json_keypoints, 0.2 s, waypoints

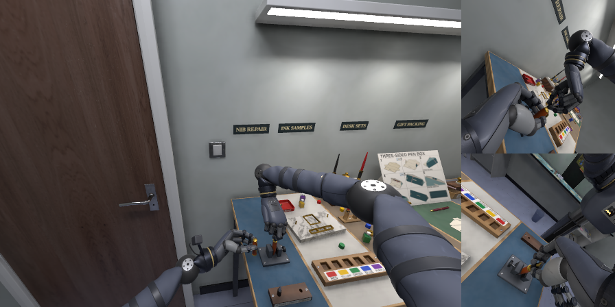R 533 -253 115, 0 0 -100, -100 -3 0, 2, tips 15 36 124, 24 54 125, 6 54 125, -10 43 56, -22 42 51. L 519 -162 106, -29 -96 -5, -96 29 0, 12, tips 15 -32 124, 21 -58 125, 4 -59 125, -13 -57 121, -27 -55 109. Base. Camera 141 -16 593, 92 -17 -36, -18 -98 0
{"right": {"points": [532.3, -252.2, 234.7, 544.0, -252.3, 114.7, 521.5, -252.9, 114.6], "thumb": [15.3, 36.5, 124.0], "index": [24.3, 54.3, 125.3], "middle": [5.9, 53.6, 124.9], "ring": [-10.1, 42.8, 56.2], "little": [-22.1, 42.0, 51.3]}, "left": {"points": [553.2, -47.4, 111.8, 503.5, -157.6, 105.9, 533.9, -166.7, 106.0], "thumb": [14.9, -31.7, 124.1], "index": [20.8, -58.2, 125.1], "middle": [4.1, -58.8, 125.1], "ring": [-13.1, -56.6, 121.1], "little": [-27.1, -55.3, 109.5]}, "base": [0.0, 0.0, 0.000]}

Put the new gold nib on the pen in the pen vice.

{"right": {"points": [532.9, -252.6, 234.3, 542.5, -256.7, 114.3, 523.8, -249.5, 114.2], "thumb": [15.3, 48.5, 120.0], "index": [22.9, 50.0, 123.4], "middle": [5.9, 46.6, 121.9], "ring": [-10.6, 42.6, 56.0], "little": [-21.5, 41.2, 51.1]}, "left": {"points": [554.6, -48.3, 112.7, 509.3, -159.7, 106.0, 528.4, -165.7, 106.0], "thumb": [15.5, -42.9, 121.0], "index": [20.0, -50.2, 122.6], "middle": [4.4, -55.1, 123.1], "ring": [-12.9, -55.3, 120.6], "little": [-27.0, -55.3, 109.5]}}
